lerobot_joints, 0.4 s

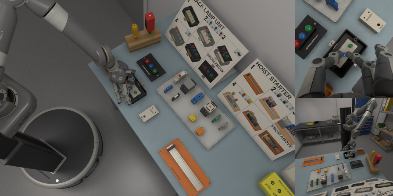R joints -16 58 -55 118 75 27 64, 496 -344 59, 12 -41 -91, -96 -26 -1, 7, tips 0 -15 175, 30 99 175, 0 15 177, -30 102 174. Torso joints 813. Camera 124 -696 1287, 28 18 -94, 56 -83 0
{"j1.pos": -15.8, "j2.pos": 57.8, "j3.pos": -55.2, "j4.pos": 117.9, "j5.pos": 75.1, "j6.pos": 26.8, "j7.pos": 64.5, "grip.pos": 5, "thumb_x.pos": 0.0, "thumb_y.pos": -15.3, "thumb_z.pos": 175.1, "index_x.pos": 30.3, "index_y.pos": 99.1, "index_z.pos": 175.1, "middle_x.pos": 0.0, "middle_y.pos": 15.1, "middle_z.pos": 177.4, "ring_x.pos": -30.3, "ring_y.pos": 101.9, "ring_z.pos": 174.0, "t1.pos": 812.8}

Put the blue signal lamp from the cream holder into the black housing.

{"j1.pos": -15.2, "j2.pos": 58.3, "j3.pos": -54.4, "j4.pos": 117.6, "j5.pos": 76.4, "j6.pos": 26.3, "j7.pos": 63.6, "grip.pos": 0, "thumb_x.pos": 0.0, "thumb_y.pos": 6.8, "thumb_z.pos": 164.5, "index_x.pos": 30.3, "index_y.pos": 99.1, "index_z.pos": 175.1, "middle_x.pos": 0.0, "middle_y.pos": -18.8, "middle_z.pos": 159.5, "ring_x.pos": -30.3, "ring_y.pos": 107.8, "ring_z.pos": 169.5, "t1.pos": 812.9}
